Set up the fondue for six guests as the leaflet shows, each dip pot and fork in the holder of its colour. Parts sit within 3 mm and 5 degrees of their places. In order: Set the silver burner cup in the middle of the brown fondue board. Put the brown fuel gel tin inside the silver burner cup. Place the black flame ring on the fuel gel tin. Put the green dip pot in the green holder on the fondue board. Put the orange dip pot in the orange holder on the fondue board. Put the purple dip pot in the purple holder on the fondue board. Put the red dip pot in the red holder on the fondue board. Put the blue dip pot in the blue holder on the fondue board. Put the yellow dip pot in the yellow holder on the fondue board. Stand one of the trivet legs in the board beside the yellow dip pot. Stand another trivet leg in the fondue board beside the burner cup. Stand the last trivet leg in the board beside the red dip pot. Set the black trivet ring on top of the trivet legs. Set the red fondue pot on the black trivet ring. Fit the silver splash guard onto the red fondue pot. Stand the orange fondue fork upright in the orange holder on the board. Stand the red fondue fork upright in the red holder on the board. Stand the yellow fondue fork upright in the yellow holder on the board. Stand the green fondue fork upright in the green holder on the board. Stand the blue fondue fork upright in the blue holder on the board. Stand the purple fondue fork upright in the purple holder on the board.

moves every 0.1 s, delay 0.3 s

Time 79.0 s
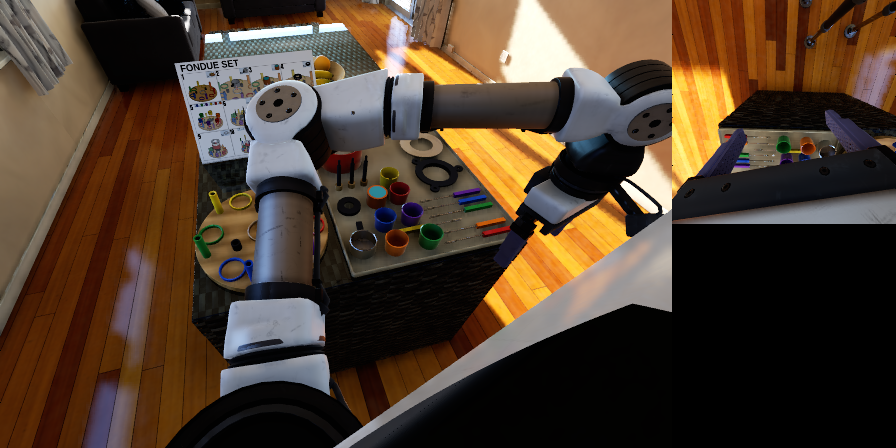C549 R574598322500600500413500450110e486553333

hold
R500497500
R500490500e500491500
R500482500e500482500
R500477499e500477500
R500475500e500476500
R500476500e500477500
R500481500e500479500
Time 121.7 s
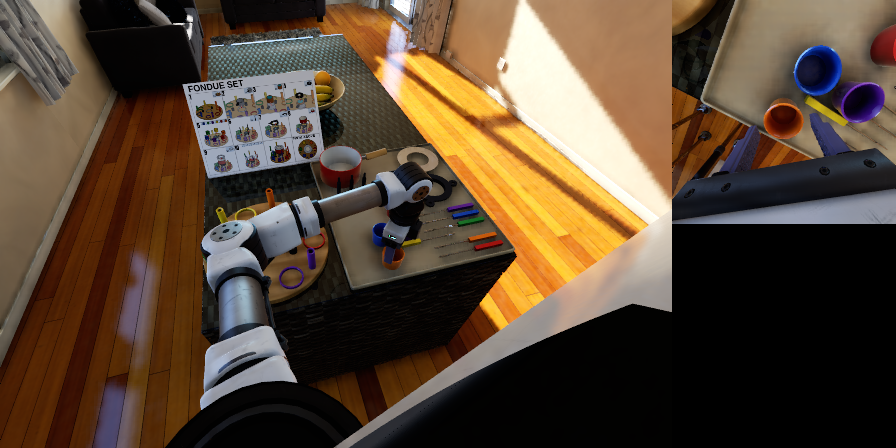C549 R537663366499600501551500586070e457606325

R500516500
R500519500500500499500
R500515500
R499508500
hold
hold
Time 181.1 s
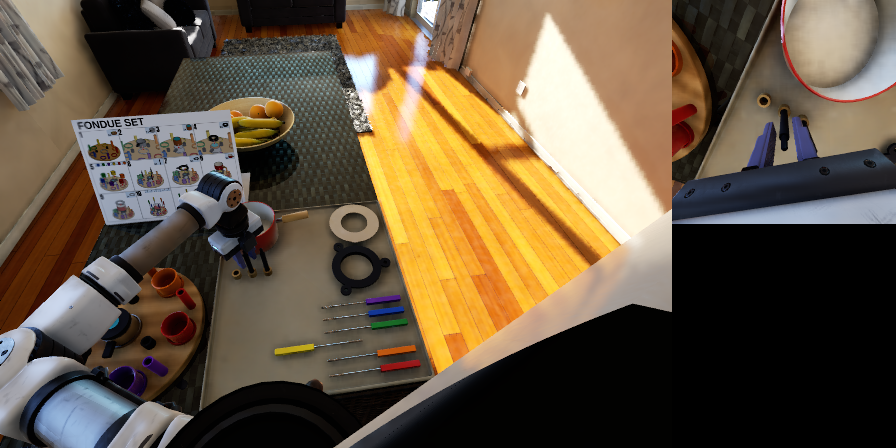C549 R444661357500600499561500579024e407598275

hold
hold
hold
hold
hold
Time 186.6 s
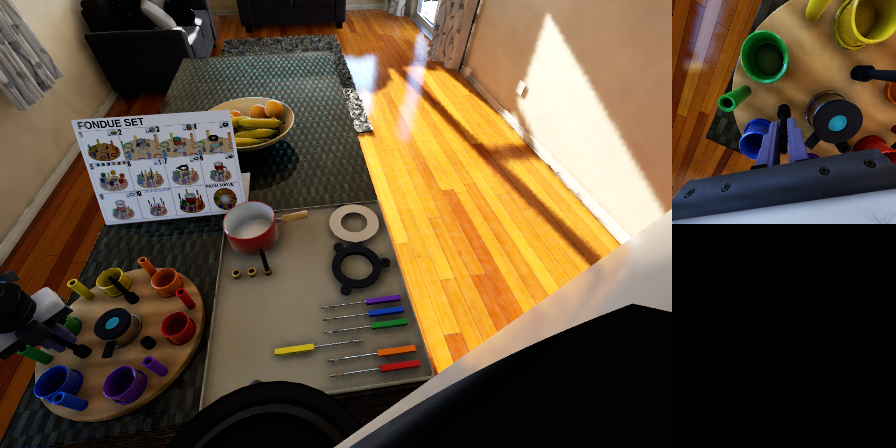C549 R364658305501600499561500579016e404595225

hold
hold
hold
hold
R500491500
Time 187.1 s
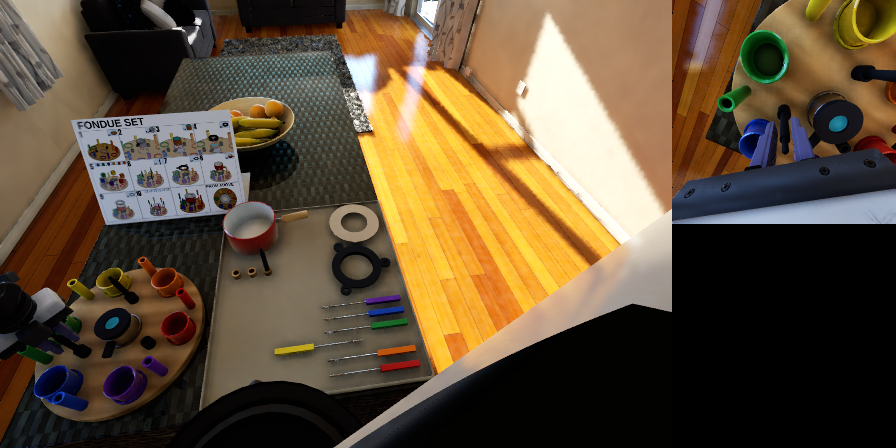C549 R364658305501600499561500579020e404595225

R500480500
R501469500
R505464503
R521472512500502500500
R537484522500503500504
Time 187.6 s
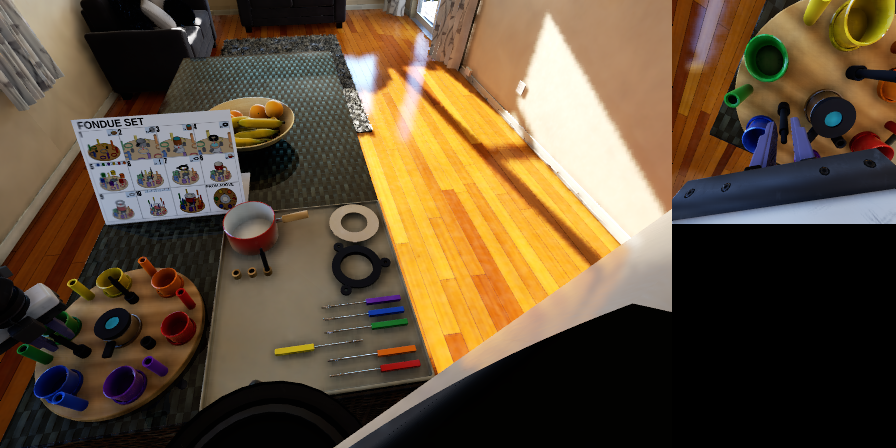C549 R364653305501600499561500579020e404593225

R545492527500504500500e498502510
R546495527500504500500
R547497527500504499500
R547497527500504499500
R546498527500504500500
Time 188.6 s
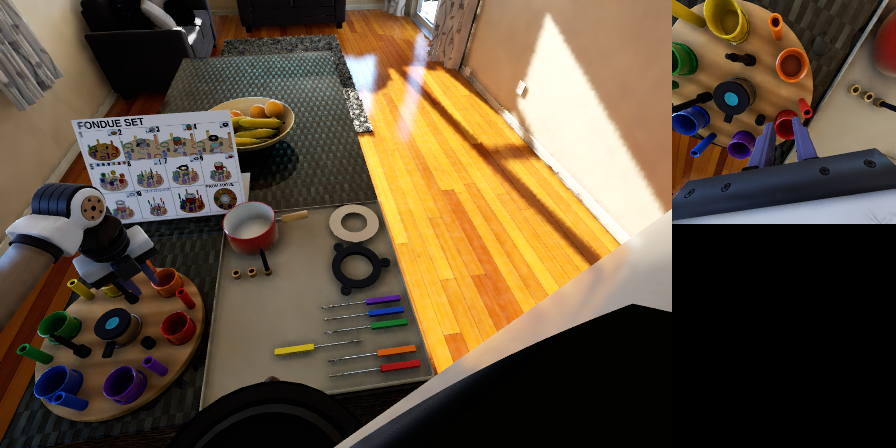C549 R403640328500600499570500572024e401588238

R546502528501504499500
R546503527501504500500
R547503527500504500500
R546504526500504500500
R540506523500503500500
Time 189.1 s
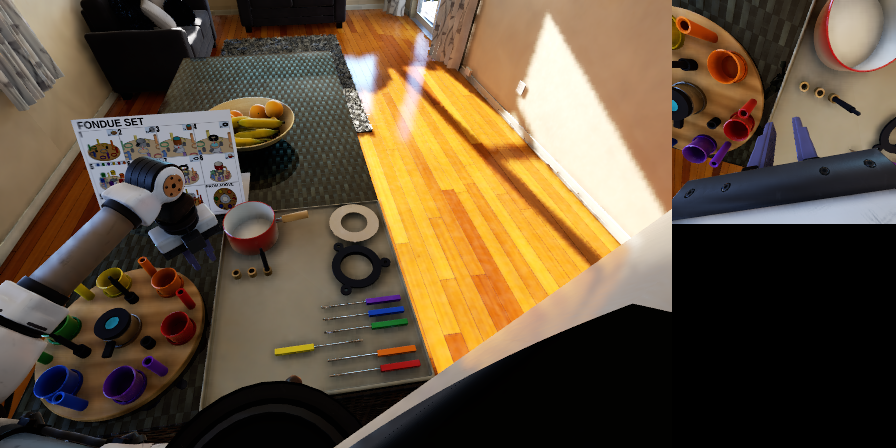C549 R431641344500600500575500566024e401589257

R533507520500503500500e511507530
R523508514
R514508508501501500500
R506505504
hold
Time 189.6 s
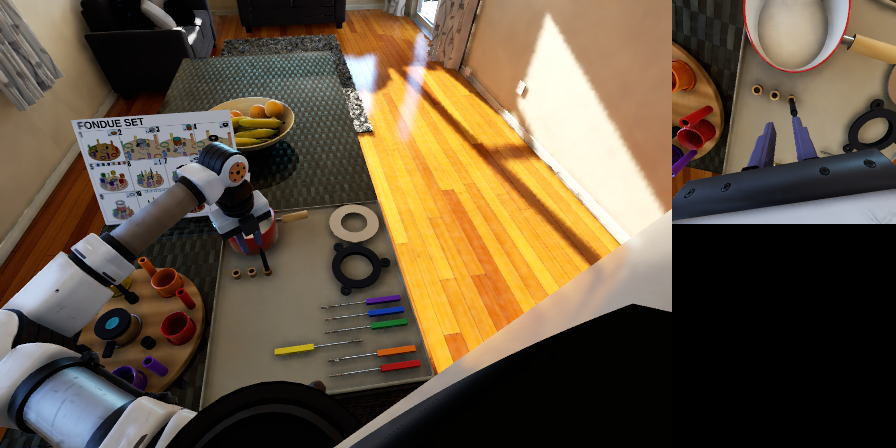C549 R452644357500600499579500561024e407591278

hold
hold
R500504500
R500509500
R499514500
R499517500
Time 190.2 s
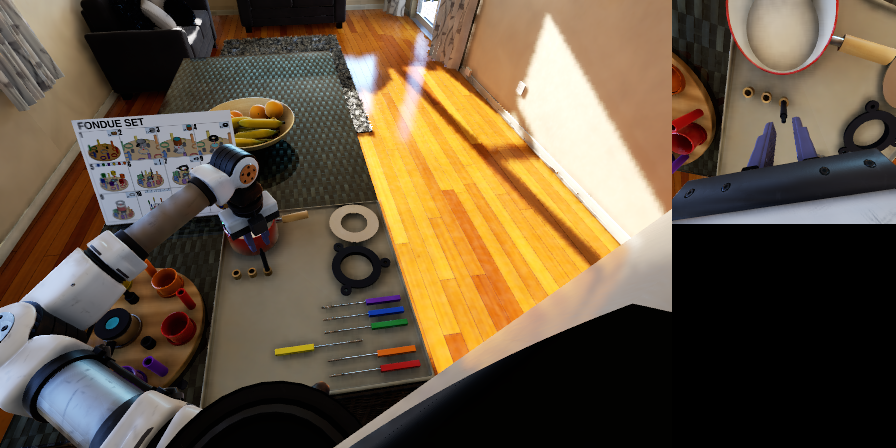C549 R454646358500600500579500561024e408592281

R500519500
R500520500
R500519500
R500518500
R500512500
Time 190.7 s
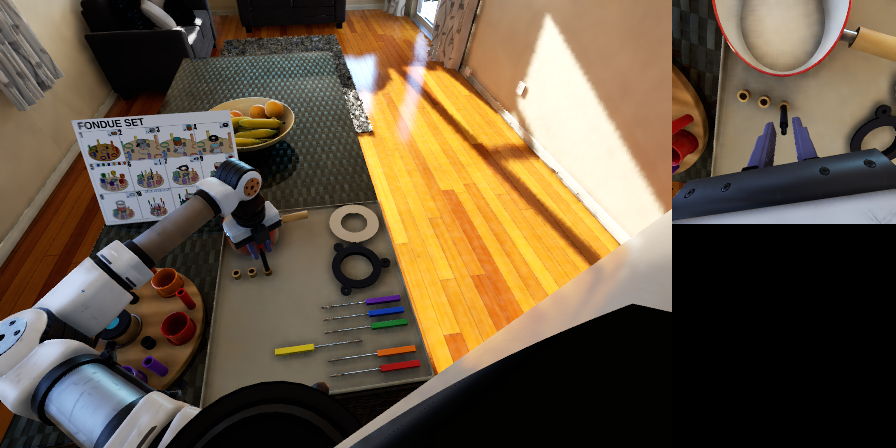C549 R454655358500600500579500561024e409596280

R500506500
R500502500
hold
R500500500500500500476
hold
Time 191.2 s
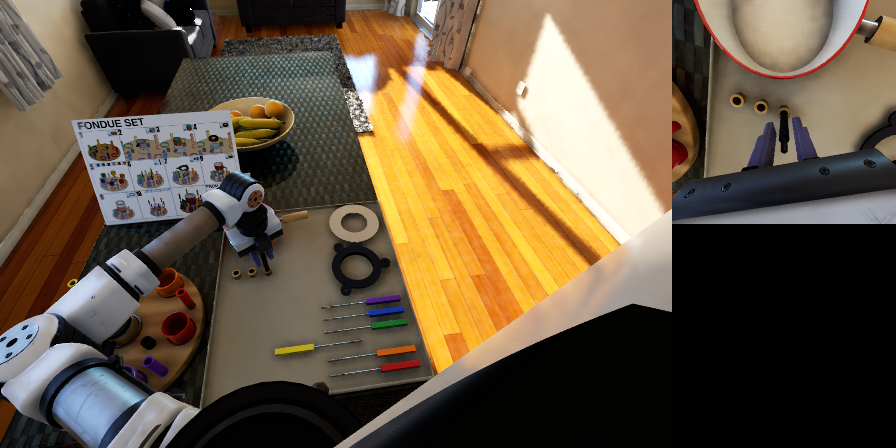C549 R454662358500600500579500561024e409599280

hold
hold
hold
hold
hold
hold
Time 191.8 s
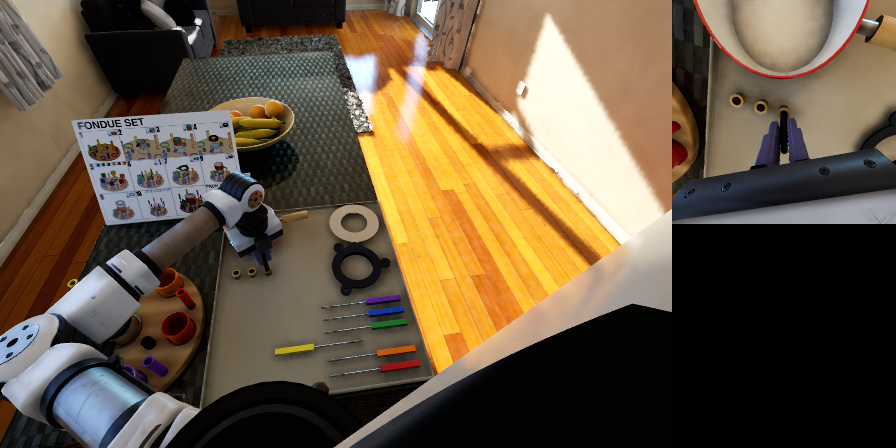C549 R454662358500600500579500561012e409599280

R500491500
R499480499
R496470496
R492464492500501500500
R482463484500503500500
R473467476500504500500e488488470
R466474471500504499500e488491462
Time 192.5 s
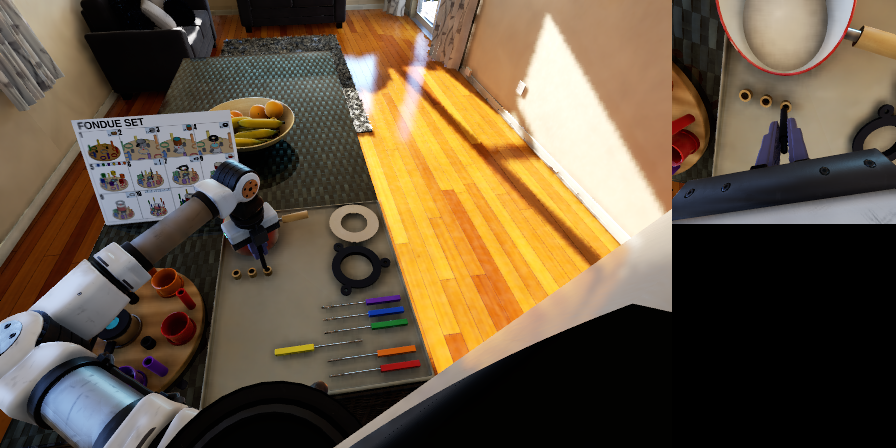C549 R453652357500600500579500561011e408596279

R463481469499505500500e489490459
R461488467499505500500e492494457
R460492467500505500500
R460496466500506500500
R460500465499506500500
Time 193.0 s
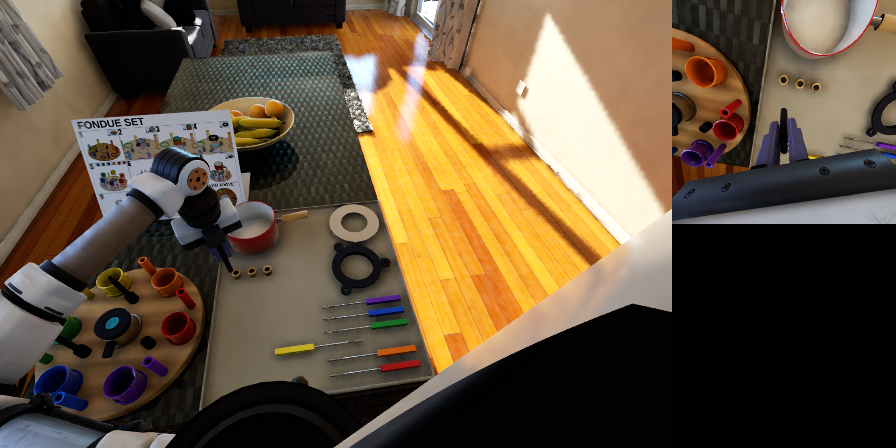C549 R439638345500600500583500555011e402588262

R460503466499505500500
R460506467500505500500
R460511467500505501500
R462515468500505501500
R469519473500504500500e508512472
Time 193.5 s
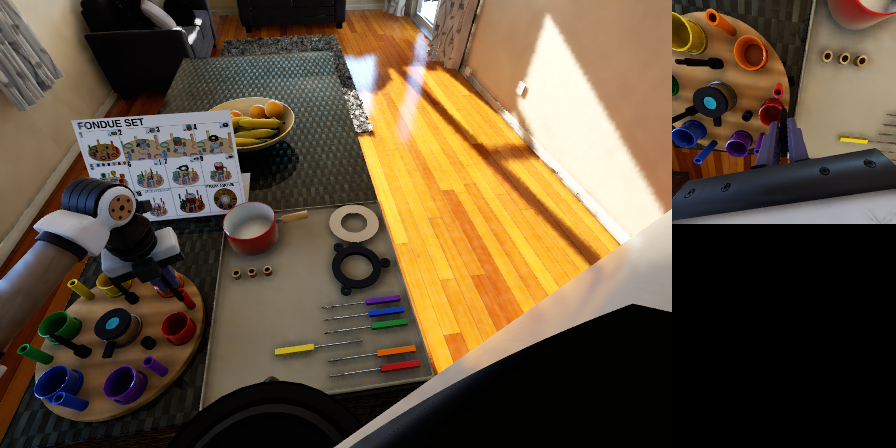C549 R417637326501600500589499546011e401587238

R476521480500503500500
R486520489
R494515495
R498508498
hold
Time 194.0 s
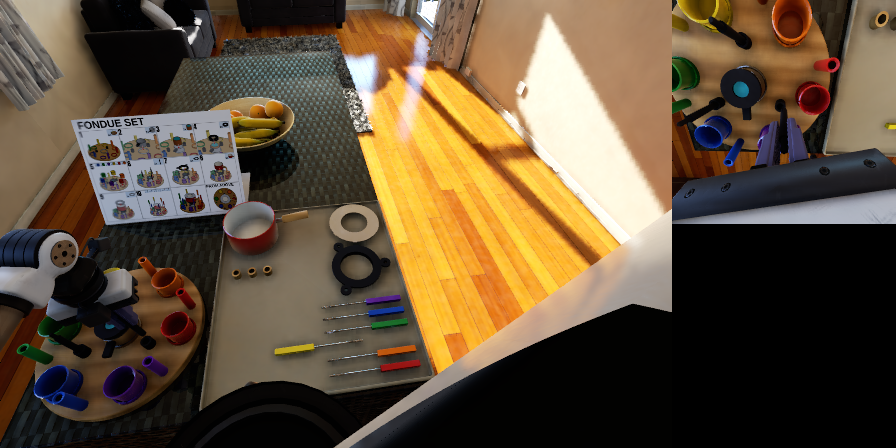C549 R398646310501600500592499539011e405591221

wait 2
R500501501
R500504501
R500506501
R500507501
R501509500
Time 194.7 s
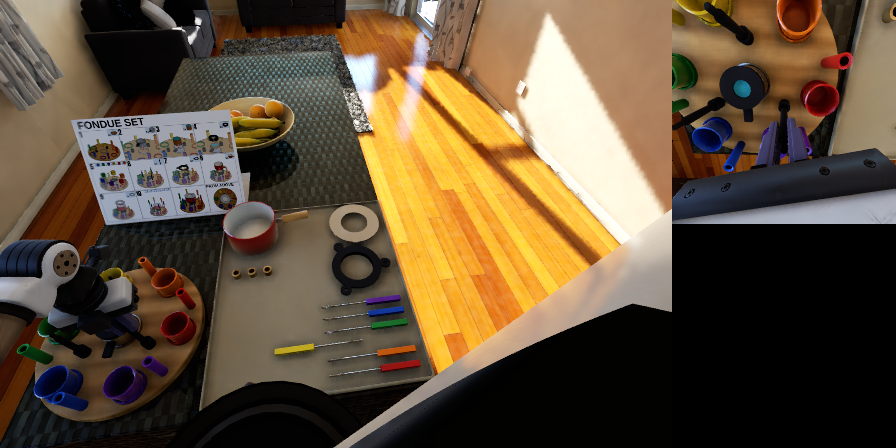C549 R397650310500600500592500539011e405593220

R501511499
R500513500
R499512500
R500509500
hold
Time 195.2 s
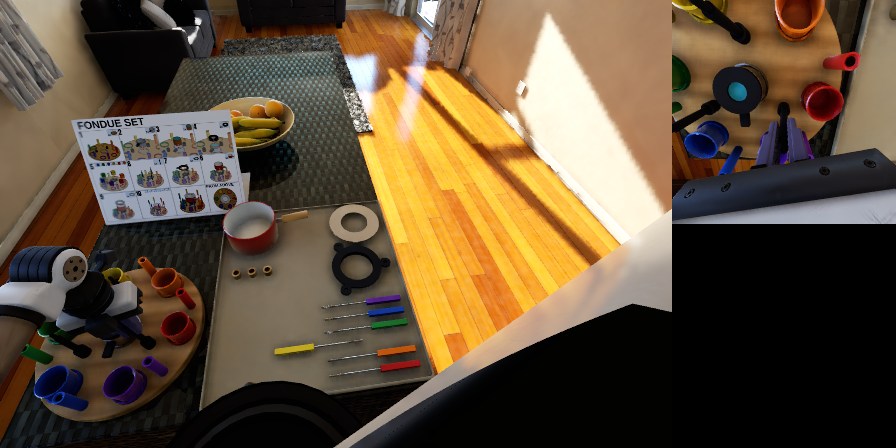C549 R397654310500600500592500539011e406595220

R500501500
hold
hold
R500500500
hold
hold
hold
R500500500500500500510
R500500500500500500509
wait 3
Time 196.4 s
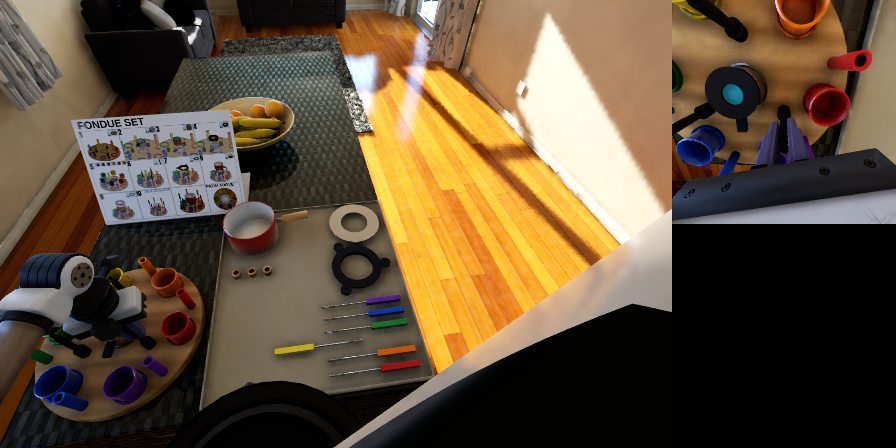C549 R397658310500600500592500539011e406597220

hold
hold
hold
R500492500
R500482500
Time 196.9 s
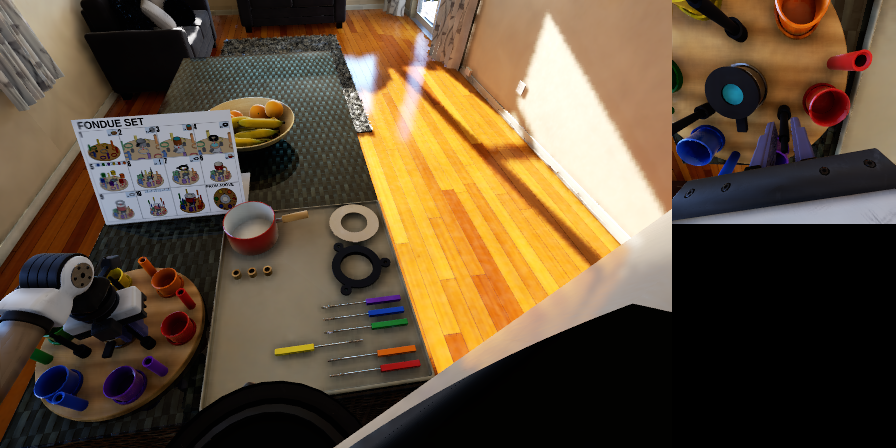C549 R397658310500600500592500539020e406597220

R501471500
R504466502
R519473510500502499500
R536484518500503499500
R545493522499503500500
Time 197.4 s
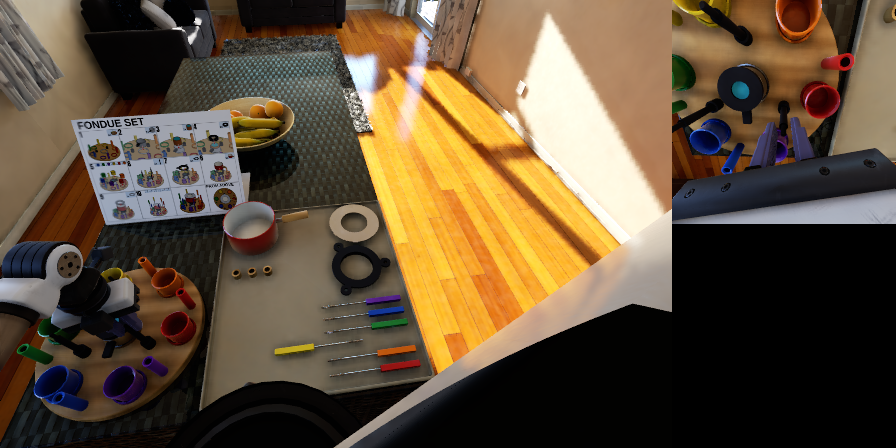C549 R397649310500600500592500539020e405593220

R547497522499503500515e494502528
R547499523500504500500e495506530
R546501523500504500500
R546502522500503500500
R546503522500503499500
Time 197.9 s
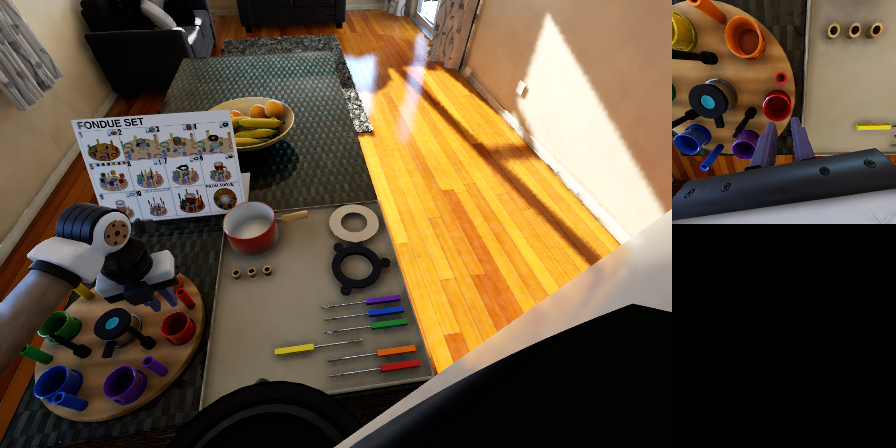C549 R418642320500600500594500534020e402589230

R546503523500504499500
R546504523500504500500
R546505523500503500500e506507545
R546506522501503500500e509509544
R546508522501503500500
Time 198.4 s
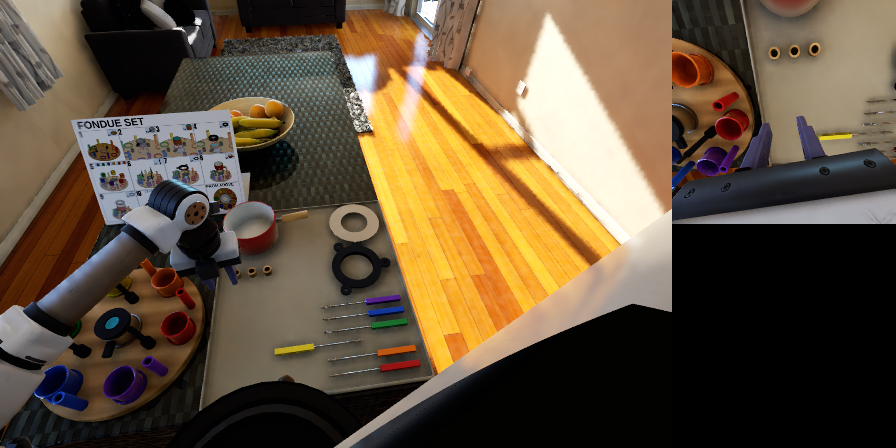C549 R443643332500600499596500527035e401591250

R546509522500504499500
R545511522500504499500
R545512522500503500500
R544514522500503500500
R543517522501503500500e525514538
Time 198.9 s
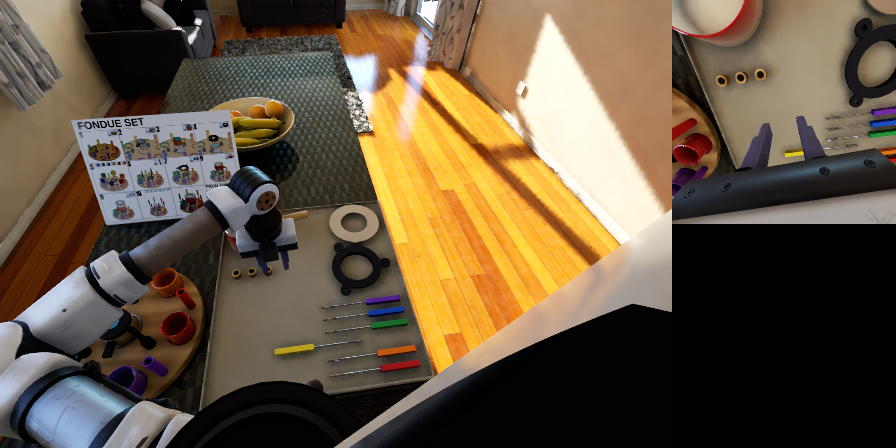C549 R468648344500600499598500521035e406594275

R541522520501503500500e527515535
R538526518500503500500
R530528515
R521528511501502499500
R511523506
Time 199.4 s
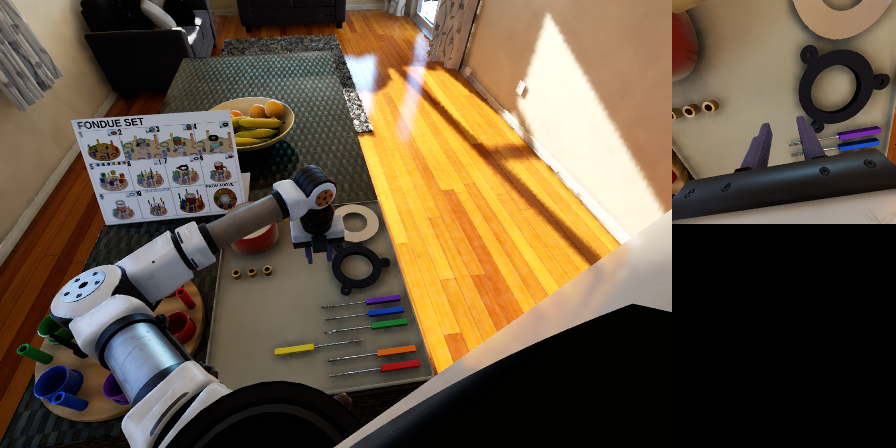C549 R492657356500600499599500515035e420599298

R504517502
R501509500
hold
hold
R500501500
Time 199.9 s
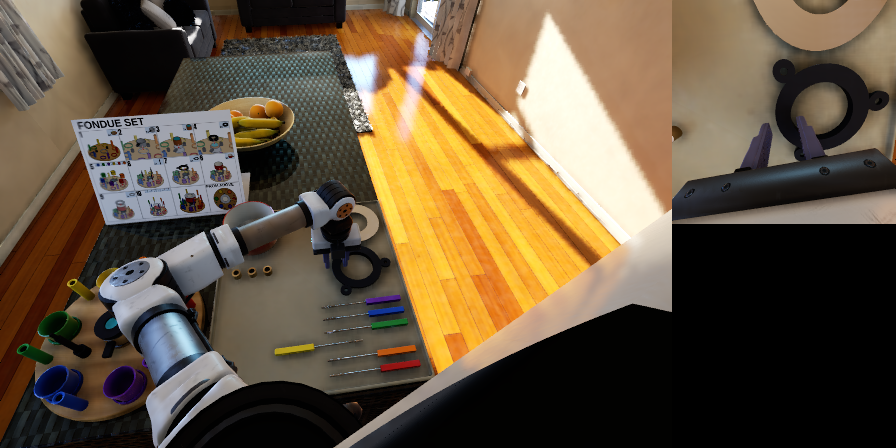C549 R500670360501600500599500513035e428605305

R500504500500500501500
R500506500
R500507500
R500509500
R500511500
R500509500
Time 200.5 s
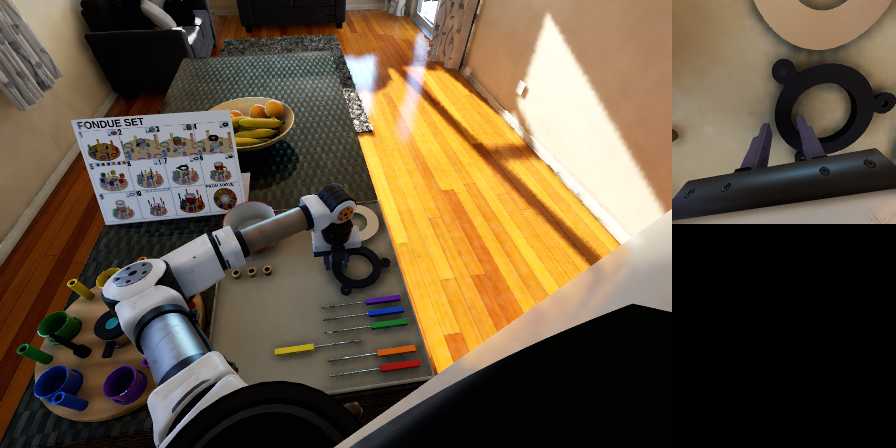C549 R500672360500600500599500513035e428606305

R500505500
hold
hold
R500500500500499500475
hold
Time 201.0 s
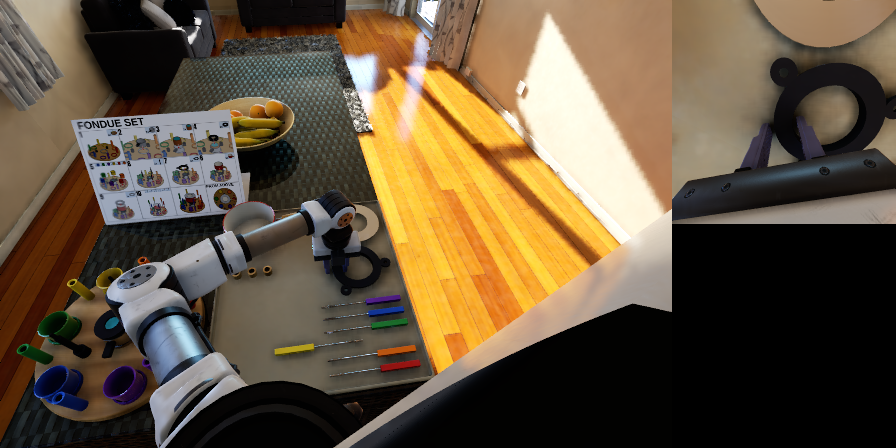C549 R500676360500600500599500513035e428607305

hold
hold
hold
R500500500
hold
hold
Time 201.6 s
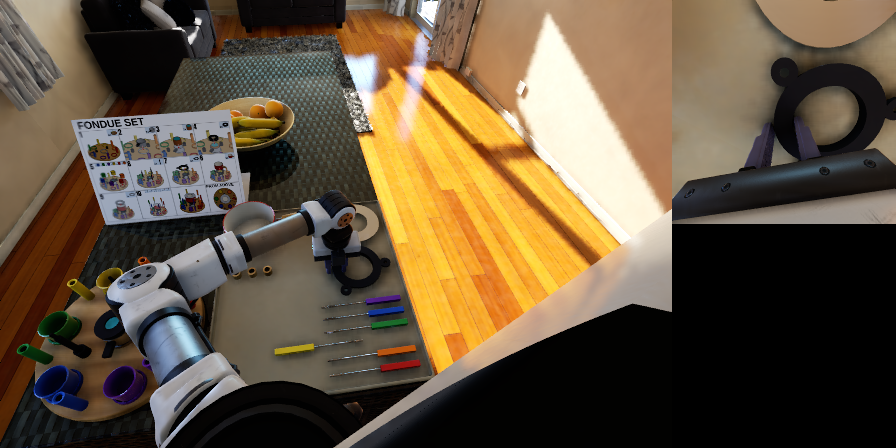C549 R500676360500600500599500513023e428608305

R497491499
R492482498500501500500
R481476495500503500500
R469474491500504500500
R459474488500504499500e472488469
